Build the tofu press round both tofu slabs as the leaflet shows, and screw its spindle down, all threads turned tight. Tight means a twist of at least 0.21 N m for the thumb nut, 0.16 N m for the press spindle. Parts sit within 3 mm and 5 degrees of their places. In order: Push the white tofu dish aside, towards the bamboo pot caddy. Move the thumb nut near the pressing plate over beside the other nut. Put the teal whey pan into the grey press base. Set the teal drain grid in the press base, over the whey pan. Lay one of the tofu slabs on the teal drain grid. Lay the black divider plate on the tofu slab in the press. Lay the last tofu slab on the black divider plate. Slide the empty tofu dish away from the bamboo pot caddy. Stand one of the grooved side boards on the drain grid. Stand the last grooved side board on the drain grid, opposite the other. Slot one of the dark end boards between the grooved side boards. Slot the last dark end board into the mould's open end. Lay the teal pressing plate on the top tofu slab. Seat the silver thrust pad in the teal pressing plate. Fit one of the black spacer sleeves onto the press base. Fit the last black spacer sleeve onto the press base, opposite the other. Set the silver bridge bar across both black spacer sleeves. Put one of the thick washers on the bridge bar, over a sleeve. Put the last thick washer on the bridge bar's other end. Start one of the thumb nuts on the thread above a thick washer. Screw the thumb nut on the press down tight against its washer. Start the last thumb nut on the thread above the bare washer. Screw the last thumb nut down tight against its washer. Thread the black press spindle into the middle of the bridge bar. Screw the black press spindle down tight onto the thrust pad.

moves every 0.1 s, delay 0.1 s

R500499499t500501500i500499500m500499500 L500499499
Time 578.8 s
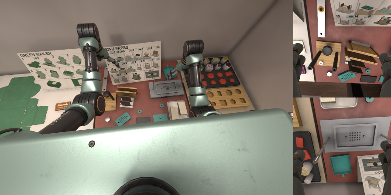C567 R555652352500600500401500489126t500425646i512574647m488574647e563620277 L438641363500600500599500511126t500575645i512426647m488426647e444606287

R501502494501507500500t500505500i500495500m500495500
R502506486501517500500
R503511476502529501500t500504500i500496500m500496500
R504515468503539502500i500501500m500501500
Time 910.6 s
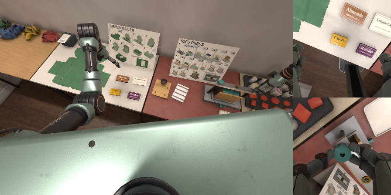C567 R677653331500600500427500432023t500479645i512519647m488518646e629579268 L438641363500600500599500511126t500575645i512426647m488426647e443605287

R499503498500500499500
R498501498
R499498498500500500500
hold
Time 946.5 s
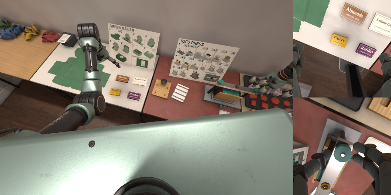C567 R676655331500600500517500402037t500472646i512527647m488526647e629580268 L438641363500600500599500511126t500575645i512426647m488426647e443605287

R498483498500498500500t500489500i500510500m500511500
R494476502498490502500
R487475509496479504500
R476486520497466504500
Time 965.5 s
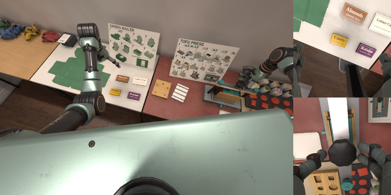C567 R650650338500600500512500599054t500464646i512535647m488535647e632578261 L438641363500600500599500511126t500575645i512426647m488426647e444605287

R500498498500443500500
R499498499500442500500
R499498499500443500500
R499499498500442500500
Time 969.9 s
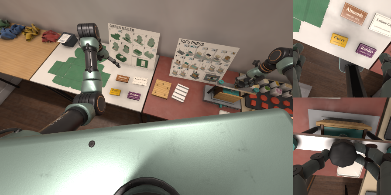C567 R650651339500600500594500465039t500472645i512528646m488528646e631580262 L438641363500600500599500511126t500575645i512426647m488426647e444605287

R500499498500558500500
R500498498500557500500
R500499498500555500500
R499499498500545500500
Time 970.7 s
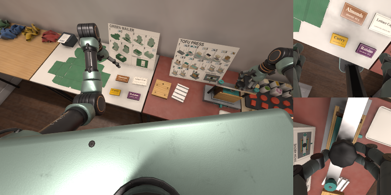C567 R650651339500600500505500400039t500472645i512528646m488528646e631580262 L438641363500600500599500511126t500575645i512426647m488426647e444605287

R499498498500499500500t500512497i500492498m500491498
R499499498500497500500t500504499i500497499m500497499
R499499498501493500500t500499500i500501500m500501500
R499499498501486500500t500498500i500502500m500502500
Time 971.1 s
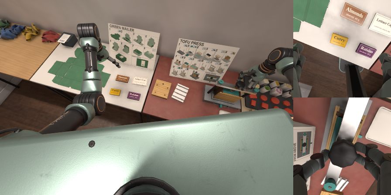C567 R651651339500600500510500401041t500471645i512529646m488529647e631580262 L438641363500600500599500511126t500575645i512426647m488426647e444605287

R499499498500475500500t500497500i500503500m500503500
R499499498500463500500t500496500i500504500m500504500
R498498499500453500500t500495500i500504500m500505500
R498498498500446500500m500503500
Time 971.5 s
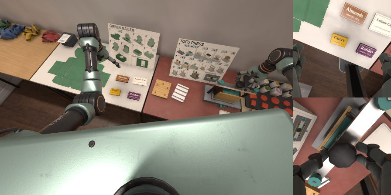C567 R650651339500600500559500419049t500466645i512532646m488533647e631580262 L438641363500600500599500511126t500575645i512426647m488426647e443605287

R498498498500444500500t500498500i500502500
R499498498500442500500
R499498498500442500500
R499499497500442500500
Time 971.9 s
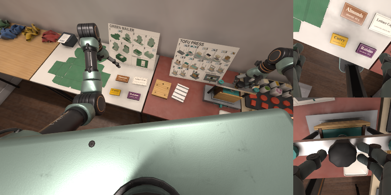C567 R650651339500600500600500492053t500464645i512534646m488534646e631580262 L438641363500600500599500511126t500575645i512426647m488426647e444605287

R499499498500443500500
R499498498500442500500
R499498498501441500500
R500498498501442500500
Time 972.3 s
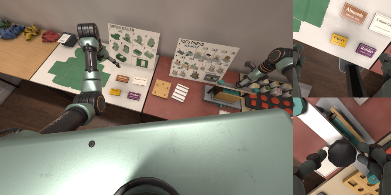C567 R650651338500600500571500571053t500464645i512534646m488534646e631579262 L438641363500600500599500511126t500575645i512426647m488426647e444605287

R500498498500442500500
R499498498500441500500
R499499498500443500500
R500498498500443500500
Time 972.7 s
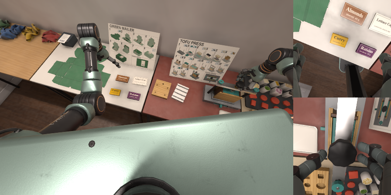C567 R650651338500600500492500600053t500464645i512534646m488534646e631579262 L438641363500600500599500511126t500575645i512426647m488426647e444605287

R499498498500441500500
R499498499500443500500
R499499499500443500500
R499499499500442500500
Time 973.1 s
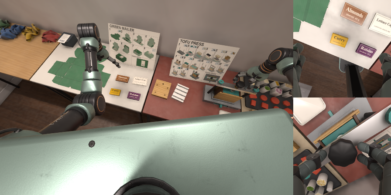C567 R651651339500600500418500558053t500464645i512534646m488534646e631580262 L438641363500600500599500511126t500575645i512426647m488426647e444605287

R499498498500442500500
R499498498501443500500
R499498499501442500500
R499499499500442500500
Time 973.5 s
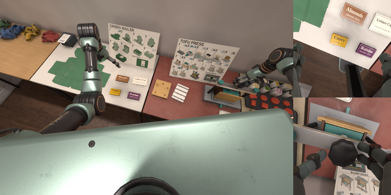C567 R651651339500600500403500475053t500464645i512534646m488534646e631579262 L438641363500600500599500511126t500575645i512426647m488426647e444605287

R499499499500442499500
R498498499500445500500
R498498498500453500500
R499499498501467500500
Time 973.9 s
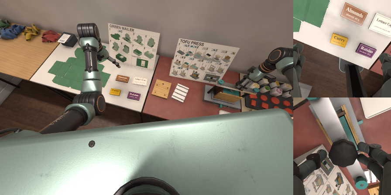C567 R650651339500600500450500413053t500464645i512534646m488534646e630580262 L438641363500600500599500511126t500575645i512426647m488426647e444605287

R499498498501482500500
hold
hold
hold
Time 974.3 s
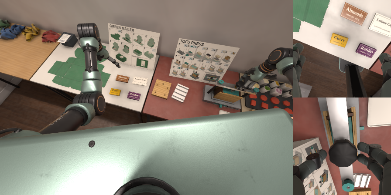C567 R650651339500600500464500407053t500464645i512534646m488534646e631580262 L438641363500600500599500511126t500575645i512426647m488426647e444605287

R499498498500502500500t500505500i500496500m500495500
R499498498500504500500
R500498498500510500500t500505500i500496500m500495500
R500498498500517500500t500505500i500496500m500495500
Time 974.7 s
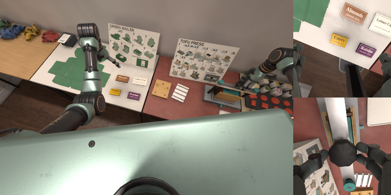C567 R651651339500600500457500409045t500469645i512531646m488530647e631579262 L438641363500600500599500511126t500575645i512426647m488426647e444605287

R499499499500528499500t500505500i500496500m500499500
R499499499500538499500t500501500i500496500
R499499499500547500500t500503499i500498500m500496499
R499499498500554500500t500509498i500493499m500491498
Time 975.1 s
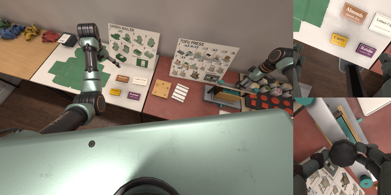C567 R651651339500600500416500445042t500471645i512529646m488530647e631580262 L438641364500600500599500511126t500575645i512426647m488426647e444605288

R499499498500556500500t500515495i500489497m500486496
R499499499500557500500t500516495i500488497m500486497
R499499499500558500500t500516495i500487497m500486497
R499498499501558500500
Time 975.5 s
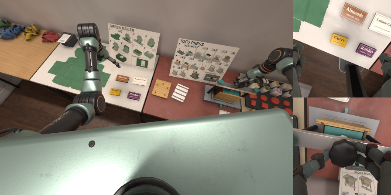C567 R651651339500600500403500526039t500472645i512528646m488529646e631580263 L438641364500600500599500511126t500575645i512426647m488426647e444605288

R499498499501558499500
R499499499500557499500
R499499499500559500500
R500499500500558500500
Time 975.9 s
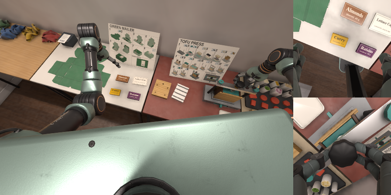C567 R650651338500600500457500590039t500472645i512528646m488528646e631580262 L438641364500600500599500511126t500575645i512426647m488426647e444605288

R500499499500558500500
R500499499500558500500
R500499499500557500500
R500499499500558499500
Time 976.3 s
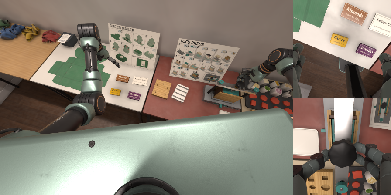C567 R650651338500600500542500591039t500471645i512527646m488528646e631580262 L438641364500600500599500511126t500575645i512426647m488426647e444605287

R500499499500557499500
R500499499500558500500
R500499499500558500500
R500499499500558500500
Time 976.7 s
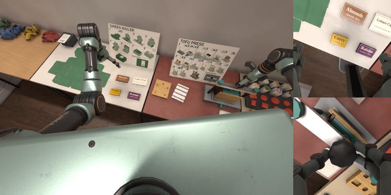C567 R650651339500600500596500527039t500471645i512527646m488528646e631580262 L438641364500600500599500511126t500575645i512426647m488426647e444605287

R500499499500557500500
R500499499500556500500
R500499498500558499500
R500499498500558499500
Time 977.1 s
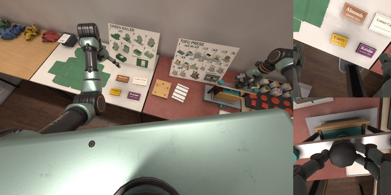C567 R650652339500600500584500446039t500471645i512527646m488528646e631580262 L438641363500600500599500511126t500575645i512426647m488426647e444605287

R500499499500558500500
R500499499500555500500
R499499498500546500500
R499499498500534500500
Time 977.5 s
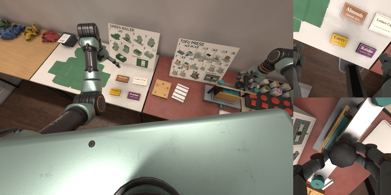C567 R651652339500600500520500402039t500472645i512527646m488528646e630581263 L438641364500600500599500511126t500575645i512426647m488426647e444605287

R499499499500518500500
hold
hold
R499498499501499500500t500513497i500491498m500490498
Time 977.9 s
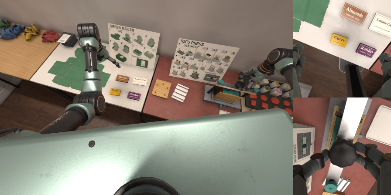C567 R651652339500600500504500400039t500472645i512528646m488528646e630581263 L438641364500600500599500511126t500575645i512426647m488426647e444605287

R499498498500497500500t500504499i500497499m500497499
R499499498500492500500t500499500i500501500m500501500
R499499499500487500500t500498500i500502500m500502500
R499498498500475500500t500497500i500503500m500503500
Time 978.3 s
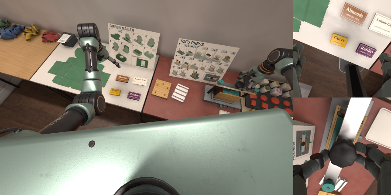C567 R651652339500600500515500401043t500470645i512529646m488530647e630581262 L438641363500600500599500511126t500575645i512426647m488426647e444605287

R499499498500463500500t500496500i500504500m500504500
R499499498501452500500t500495500i500505500m500505500
R498498498501445500500m500503500
R499498498500443500500i500502500
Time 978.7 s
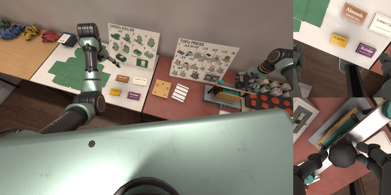C567 R650652339500600500574500433052t500465645i512534646m488534647e630580262 L438641363500600500599500511126t500575645i512426647m488426647e443605287

R499499498500443500500
R498499498500443500500
R499498498500442500500
R499498498500443500500
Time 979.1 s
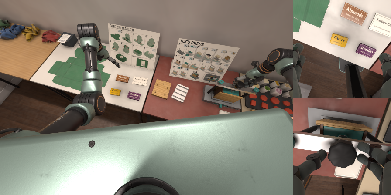C567 R650652339500600500599500513053t500464645i512534646m488534647e630580262 L438641363500600500599500511126t500575645i512426647m488426647e444605287

R499498498501443500500
R499498498501442500500
R500498497500442500500
R500499497500441500500
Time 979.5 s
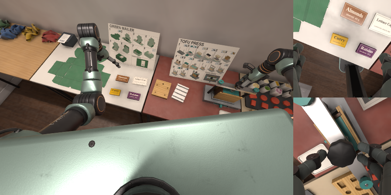C567 R650652339500600500554500584053t500464645i512534646m488534647e631580262 L438641363500600500599500511126t500575645i512426647m488426647e444605287

R499499498500442500500
R499498498500442500500
R499498499500442500500
R500498499500442500500
